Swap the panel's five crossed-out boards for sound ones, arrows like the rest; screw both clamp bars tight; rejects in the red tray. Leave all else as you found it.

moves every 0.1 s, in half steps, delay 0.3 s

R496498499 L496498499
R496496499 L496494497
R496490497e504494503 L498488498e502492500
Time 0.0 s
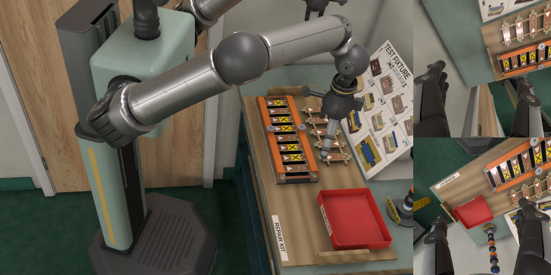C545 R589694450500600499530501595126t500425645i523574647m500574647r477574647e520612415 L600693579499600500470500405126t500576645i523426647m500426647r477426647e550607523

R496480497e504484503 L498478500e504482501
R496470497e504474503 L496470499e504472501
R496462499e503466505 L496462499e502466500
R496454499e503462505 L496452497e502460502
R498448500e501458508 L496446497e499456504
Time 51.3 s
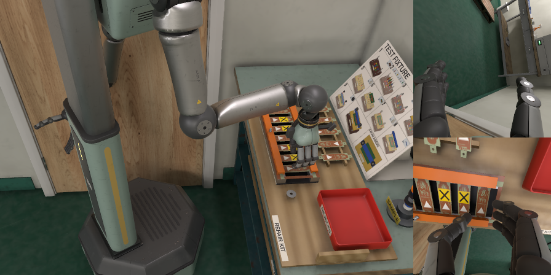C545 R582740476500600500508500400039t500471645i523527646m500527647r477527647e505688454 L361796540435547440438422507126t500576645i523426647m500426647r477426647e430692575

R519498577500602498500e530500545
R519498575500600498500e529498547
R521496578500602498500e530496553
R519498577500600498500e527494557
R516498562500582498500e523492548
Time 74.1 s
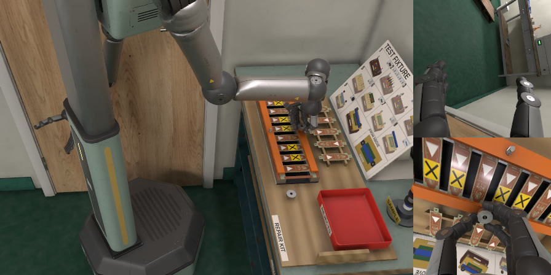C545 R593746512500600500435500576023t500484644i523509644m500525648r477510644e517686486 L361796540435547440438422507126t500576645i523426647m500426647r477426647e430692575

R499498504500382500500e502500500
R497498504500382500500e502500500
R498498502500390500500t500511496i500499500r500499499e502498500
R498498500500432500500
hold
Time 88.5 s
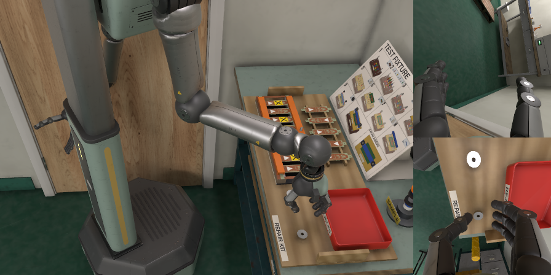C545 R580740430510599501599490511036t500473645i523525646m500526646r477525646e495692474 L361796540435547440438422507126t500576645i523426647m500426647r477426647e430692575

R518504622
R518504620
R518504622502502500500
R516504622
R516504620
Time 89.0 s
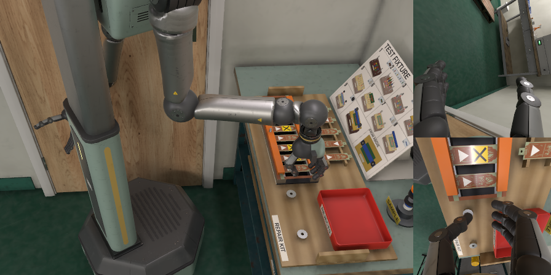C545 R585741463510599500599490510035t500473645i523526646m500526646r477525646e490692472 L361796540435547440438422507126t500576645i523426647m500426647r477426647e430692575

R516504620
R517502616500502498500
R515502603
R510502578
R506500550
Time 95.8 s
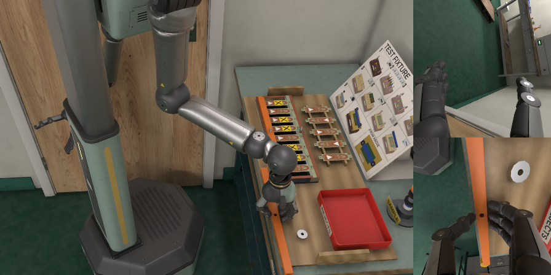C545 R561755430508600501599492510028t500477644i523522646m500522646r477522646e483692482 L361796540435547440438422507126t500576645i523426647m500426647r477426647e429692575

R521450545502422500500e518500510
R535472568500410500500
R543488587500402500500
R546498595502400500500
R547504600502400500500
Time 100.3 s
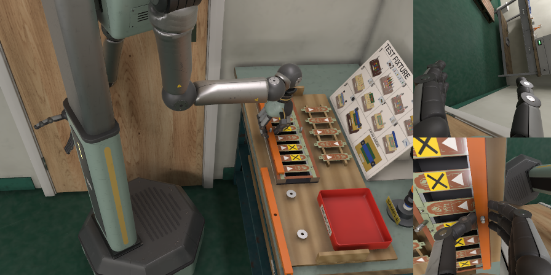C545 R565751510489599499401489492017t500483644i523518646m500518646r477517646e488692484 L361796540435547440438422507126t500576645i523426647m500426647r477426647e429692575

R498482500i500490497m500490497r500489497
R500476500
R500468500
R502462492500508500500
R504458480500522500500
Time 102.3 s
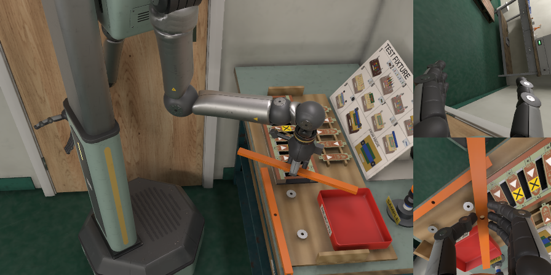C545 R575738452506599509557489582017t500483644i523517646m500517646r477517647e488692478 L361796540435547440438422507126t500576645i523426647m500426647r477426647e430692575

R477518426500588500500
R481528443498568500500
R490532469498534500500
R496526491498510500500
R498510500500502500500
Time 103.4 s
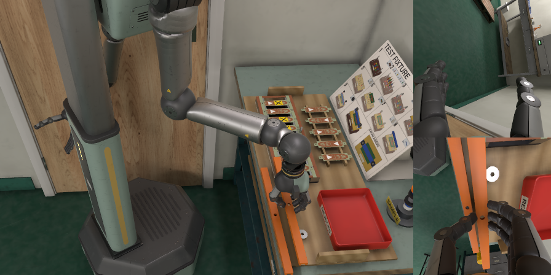C545 R569746430510599501599490508017t500483644i523517646m500517646r477517647e488692476 L361796540435547440438422507126t500576645i523426647m500426647r477426647e430692575

R457522499
R469540500500498500500
R484538499
R496528499
R500514500
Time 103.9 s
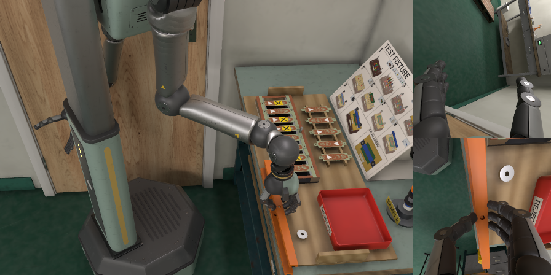C545 R561751430511599501599489509017t500483644i523517646m500517646r477517647e484692482 L361796540435547440438422507126t500576645i523426647m500426647r477426647e430692575

hold
hold
hold
Rt500513496i500495499m500493498r500495498
Rt500496504i500509503m500509503r500517504
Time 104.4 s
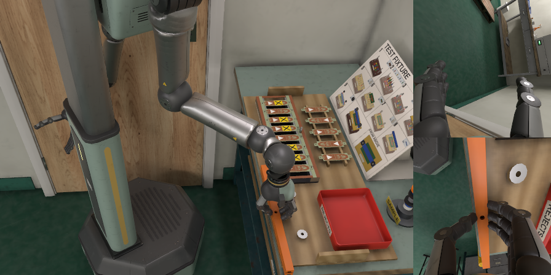C545 R560755430510599501599490510017t500483644i523517646m500517646r477517647e485692484 L361796540435547440438422507126t500576645i523426647m500426647r477426647e430692575

Rt500470507i500551502m500527505r500548503
Rt500454505i500577488m500546503r500572490
Rt500451499i500571480m500543499r500561485
Rt500462494m500530496r500542480
Rt500478494m500517495
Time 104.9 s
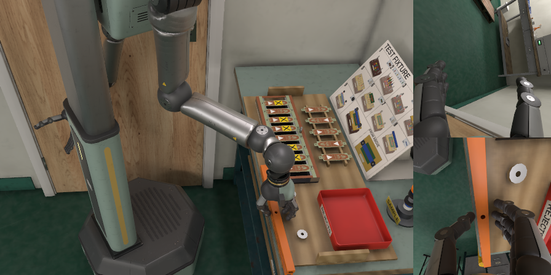C545 R560755430510599501599490510061t500462651i523560651m500541652r477558651e485692484 L361796540435547440438422507126t500576645i523426647m500426647r477426647e430692575

Ri500507494r500512491
hold
R498488500500504502500t500501498m500498499
R500466500501510506500t500505499m500493500
R502448502500516508500t500508499m500490500
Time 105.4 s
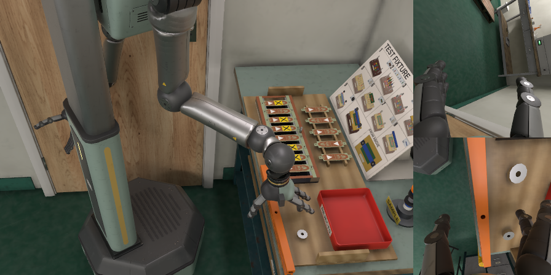C545 R560755430510599501599490510126t500426646i523602630m500573647r477602630e485692484 L361796540435547440438422507126t500576645i523426647m500426647r477426647e430692575

R503440507500522510500t500510500m500490500
R509448524500532508500t500510500m500490500
R518470549501542504500t500508500m500490500
R523490564502548502500t500507500m500489500
R525496568502550500500t500506500m500489500
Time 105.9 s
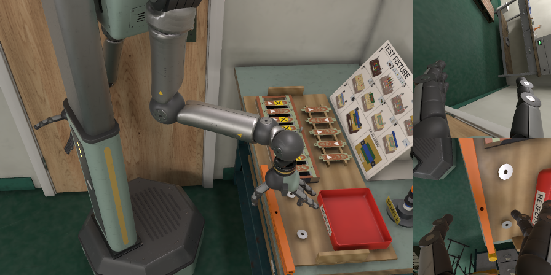C545 R561743433503600499600497491105t500437645i523603629m500560647r477603629e480692467 L361796540435547440438422507126t500576645i523426647m500426647r477426647e430692575

R527498569500550500500t500506500m500489498
R527498569500550500500t500507499m500489493
R525500568502550498500t500508499m500489489e529496477
R526500571502550498500t500509499m500489486e536496483
R525500568500548500500t500509496m500490490
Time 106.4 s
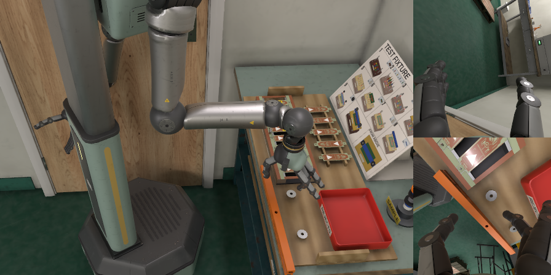C545 R569741451501600498585498447079t500446646i523603629m500543645r477603629e483691459 L361796540435547440438422507126t500576645i523426647m500426647r477426647e430692575

R527498569500550498500t500509493m500491494
R527498569500552498500t500509490m500497498
R527498569500550500500t500509488m500497500
R523506564500550500500t500510490m500498500
R519518555502550498500t500509493
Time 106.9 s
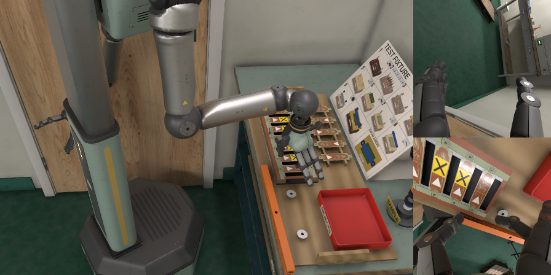C545 R576742470501600498550498413051t500460639i523603629m500528631r477603629e494690455 L361796540435547440438422507126t500576645i523426647m500426647r477426647e429692575

R513530537502542498500t500503501m500497499
R505538517500530500500i500496503m500490496r500498502
R500530502500518500500t500496500i500500499m500499500r500499500
R496512499t500501498i500501499m500502501
Rr500501499
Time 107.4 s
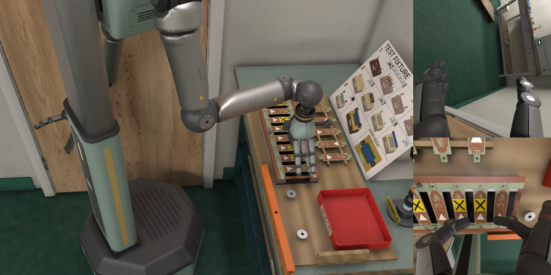C545 R581748483500600498511498401037t500469631i523602630m500524630r477602629e502690464 L361796540435547440438422507126t500576645i523426647m500426647r477426647e429692575

hold
R498500500t500504499
Rt500503500r500504496
hold
hold
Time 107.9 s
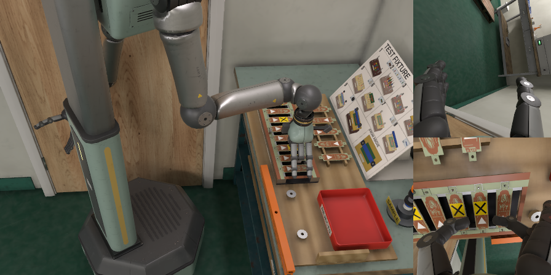C545 R581750483500600498508498400038t500470629i523603629m500525630r477600632e502691466 L361796540435547440438422507126t500576645i523426647m500426647r477426647e429692575

R498512500498500500500
R500524502496502499500
R500524502
R500520502
hold
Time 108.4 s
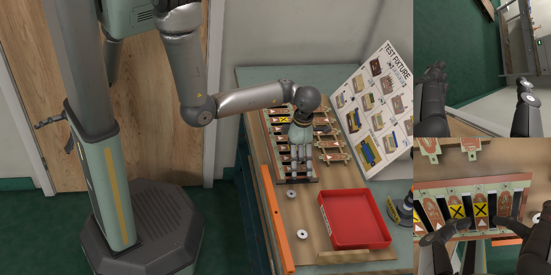C545 R581753483500600497508497400035t500472629i523603629m500525630r477600632e501691469 L361796540435547440438422507126t500576645i523426647m500426647r477426647e429692575

R496506497
hold
R496504497
Rm500498500r500503497
Rt500503501m500495500
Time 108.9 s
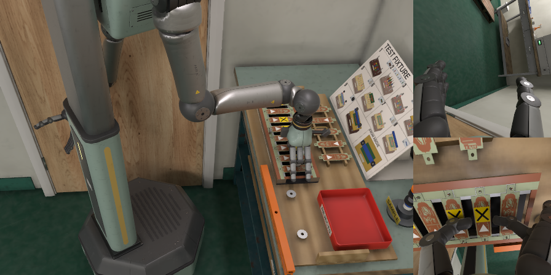C545 R581755483500600497507497400034t500473628i523603629m500525630r477600632e501691473 L361796540435547440438422507126t500576645i523426647m500426647r477426647e429692575

Rt500507501
Rt500503501m500495500
Rt500503501m500495500
hold
Rt500502501m500501500
Rt500498500m500498499
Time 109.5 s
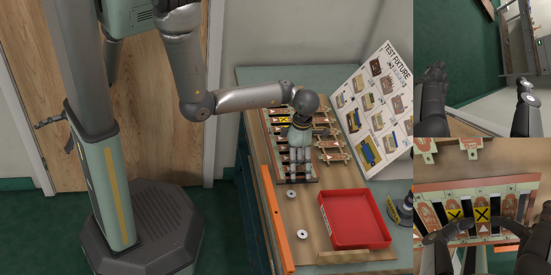C545 R581755483500600497507497400025t500478628i523603629m500520631r477599632e501691472 L361796540435547440438422507126t500576645i523426647m500426647r477426647e429692575

Rt500500499i500497502m500495498r500502498
Rt500502499i500494505m500492497r500499501
Rt500503499i500494505m500491496r500496504
R498498498496500499500t500504499i500494505m500490496r500494505
R498492498i500494505r500494505
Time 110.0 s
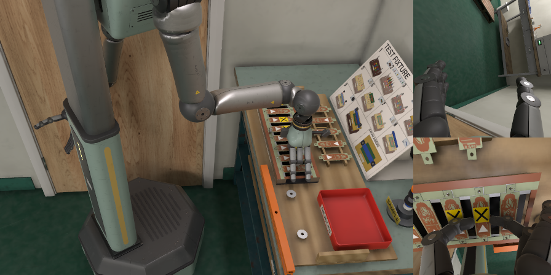C545 R581755483500600497507497400024t500478628i523600631m500519631r477598633e501691472 L361796540435547440438422507126t500576645i523426647m500426647r477426647e429692575

R498486498i500493505r500494504
R498482500498500500500t500505498i500493504
R498474500i500493504m500492496
R498468498i500493504
R504458493502502500500i500493504
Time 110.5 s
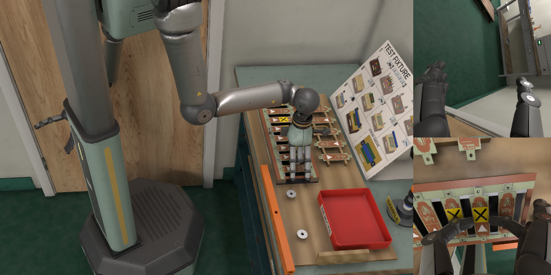C545 R581753483501600495507495400023t500477629i523590638m500518631r477587641e502691468 L361796540435547440438422507126t500576645i523426647m500426647r477426647e429692575

R512452482502506500500i500493504
R531462457500514500500i500493503
R551474433498524500500
R560486418498528502500
R566494409496530501500
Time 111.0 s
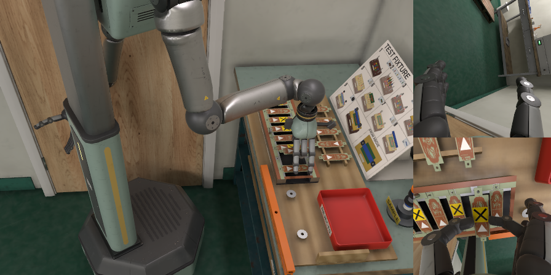C545 R585743478501600495502495400023t500477629i523581644m500518631r477584643e508688457 L361796540435547440438422507126t500576645i523426647m500426647r477426647e429692575

R569500406494532501500
R568500408494532499500
R569500406494532499500
R566500407494532501500
R563502413494530501500e583448513
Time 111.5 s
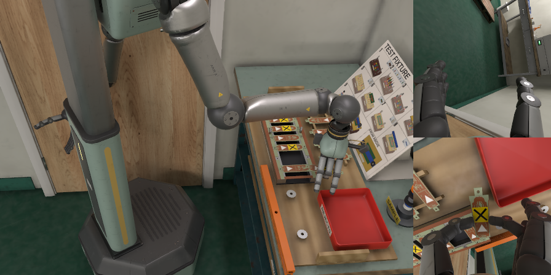C545 R604742454497600492473491404023t500477629i523578645m500518631r477584643e524683461 L361796540435547440438422507126t500576645i523426647m500426647r477426647e429692575

R557506420494526501500e581442504
R538514447494518501500
R521516470494510499500
R507510487
R500500498
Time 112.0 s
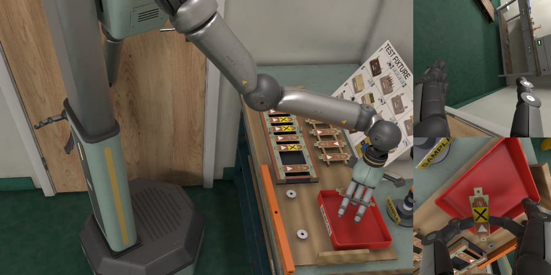C545 R619745432492599489450486415023t500477629i523578645m500518631r477584643e546669464 L361796540435547440438422507126t500576645i523426647m500426647r477426647e429692575

hold
hold
R500512502t500506497m500493498
R501530504
R501546504
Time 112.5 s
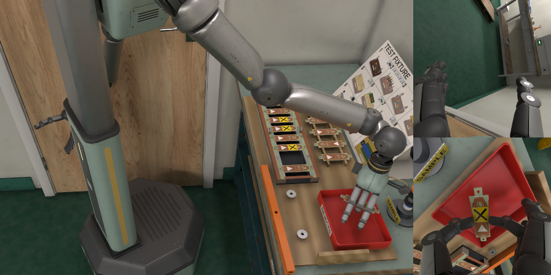C545 R621746431493599487449485415023t500477629i523578645m500518631r477584643e547668464 L361796540435547440438422507126t500576645i523426647m500426647r477426647e429692575

R502556502t500507497m500491496
R500546502
R498530502
R498512500
hold
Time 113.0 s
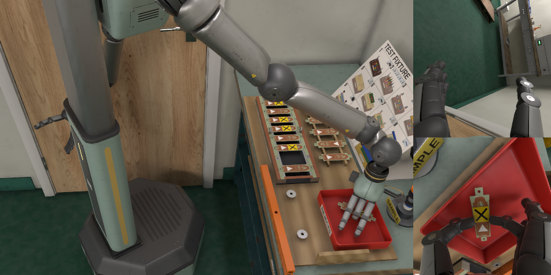C545 R622759431492599487449485415023t500478629i523578645m500519632r477584643e552663464 L361796540435547440438422507126t500576645i523426647m500426647r477426647e429692575

hold
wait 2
R496496501
R495496503
R495496503
hold
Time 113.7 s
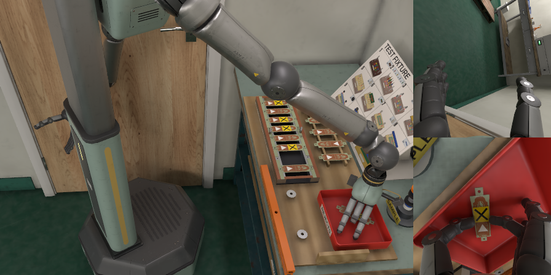C545 R622761431493599487449485415023t500478629i523578645m500519632r477584643e552662463 L361796540435547440438422507126t500576645i523426647m500426647r477426647e429692575

hold
hold
R498498500502500498500t500503499m500495498r500502499
Rt500499500m500499500r500501500
R496496499504500499500m500501500
R496492499505500497500t500499500
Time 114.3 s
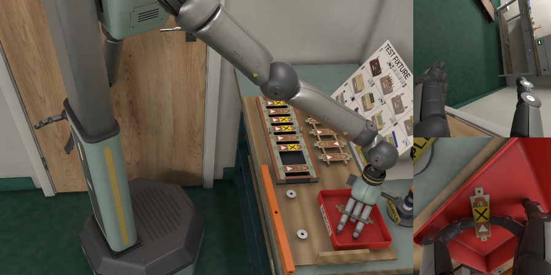C545 R621760432493599487449486415023t500478629i523578645m500519632r477584643e552663464 L361796540435547440438422507126t500576645i523426647m500426647r477426647e429692575

R496474499505500497500t500498500i500502499m500502500r500501499
R497454504505500497500t500495500i500513493m500506499r500509494
R497440514505496497500t500494500i500517491m500506499r500513491
R496436530507490497500t500496500i500514492r500514490
R492454566507480497500i500513491r500510492
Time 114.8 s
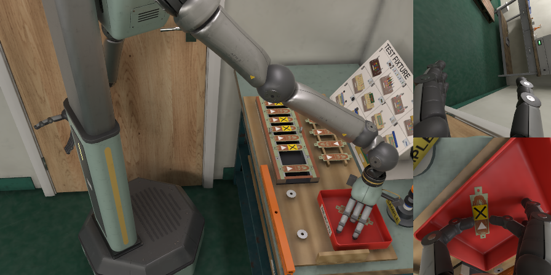C545 R621757431495600492448490415026t500477629i523578644m500520632r477585642e549666465 L361796540435547440438422507126t500576645i523426647m500426647r477426647e429692575

R492476598504468499500i500509493
R492494617502462500500i500507494r500504497
R493500623502462500500i500504497
R491504625502462500500
R491504623502460500500
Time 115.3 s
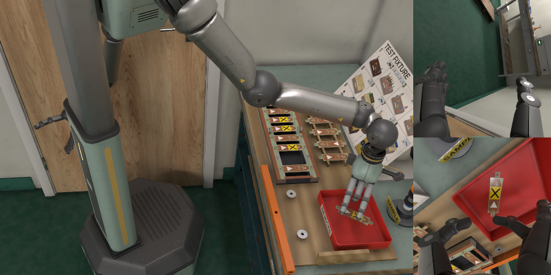C545 R620746448498600496465496406036t500472628i523599632m500526631r477601631e540675472 L361796540435547440438422507126t500576645i523426647m500426647r477426647e429692575

R493510613502464498500e482510539
R493518601502468498500
R495526564502480500500
R498528530502490500500
R498518510
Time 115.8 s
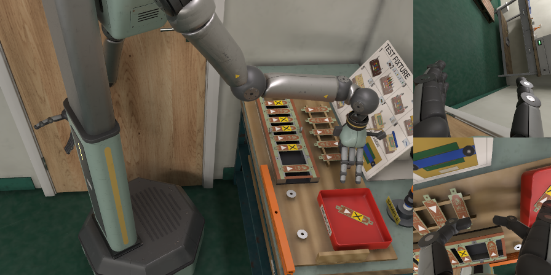C545 R619748481500600497501497400036t500472629i523603629m500526631r477602630e534678483 L361796540435547440438422507126t500576645i523426647m500426647r477426647e430692575

R498506500
hold
hold
hold
R496510501
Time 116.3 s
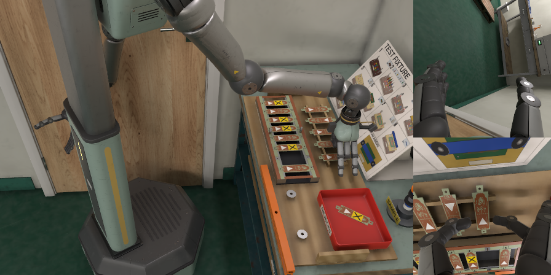C545 R619753488500600497508497400036t500472629i523602629m500526631r477602629e534678487 L361796540435547440438422507126t500576645i523426647m500426647r477426647e430692575

R496524499498500500500
R498524500
R498518500
R498510500
hold
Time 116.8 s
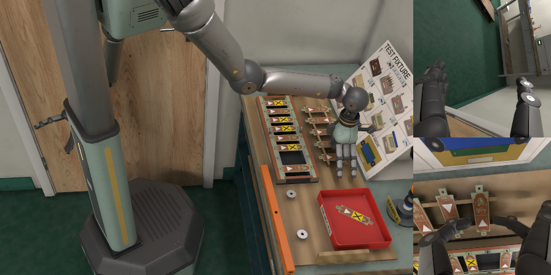C545 R618756488500600497508497400036t500472629i523602629m500526631r477602629e535677488 L361796540435547440438422507126t500576645i523426647m500426647r477426647e430692575

hold
hold
hold
Rt500501501
R498500498
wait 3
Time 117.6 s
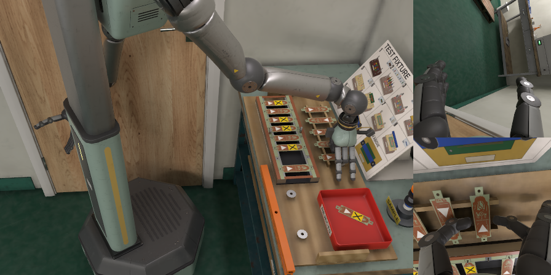C545 R618759488500600497508497400036t500472629i523602629m500526631r477602629e535677488 L361796540435547440438422507126t500576645i523426647m500426647r477426647e430692575

Rm500499500
Rt500504500m500496500
Rt500505500m500494500
hold
Rt500504500m500494500
hold
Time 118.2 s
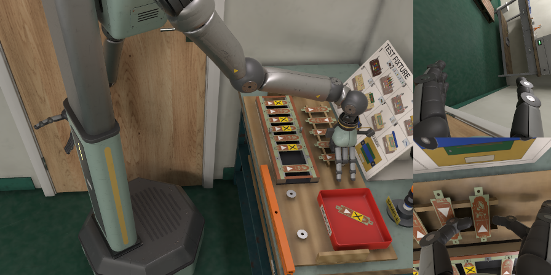C545 R618758488500600497508497400030t500475629i523602629m500523631r477602629e535677488 L361796540435547440438422507126t500576645i523426647m500426647r477426647e430692575

Rt500503500
Rt500500499m500497499
Rt500501498i500498502m500494497r500496503
R496496497498500500500i500495504r500494505
R496488497496500499500t500503499i500493506m500494498r500494505
R498472498i500494505r500494505
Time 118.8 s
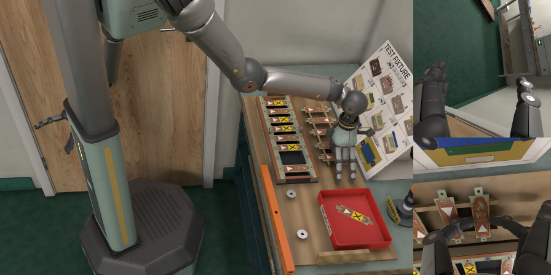C545 R618758487500600497508497400024t500477629i523602629m500519631r477602630e535677488 L361796540435547440438422507126t500576645i523426647m500426647r477426647e430692575

R498454500i500494505r500494505
R488442500i500497502r500494504
R470438496
R440448492t500504498i500499500r500499500
R408468491i500497502r500497502
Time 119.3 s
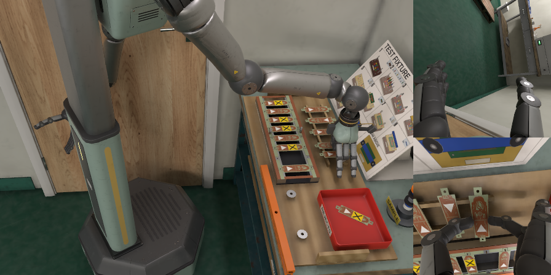C545 R618751487501600495508495400022t500477629i523594636m500517631r477594637e533679485 L361796540435547440438422507126t500576645i523426647m500426647r477426647e430692574

R387484491498498502500i500495503r500496502
R382494490i500495503r500495503
R394512490
R416530491t500503499i500496502
R448540495
